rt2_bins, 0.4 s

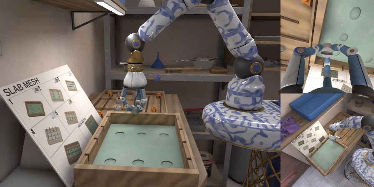R 511 72 103, 0 -1 -100, 25 97 -1, 27, tips 0 -22 146, 19 11 146, -17 10 145. Base. Camera 450 910 390, 5 -96 -26, -100 -5 1

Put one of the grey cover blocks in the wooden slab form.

0 90 212 128 128 129 113 233 128 128 128 128 128 128 128 128 128 128 128 128
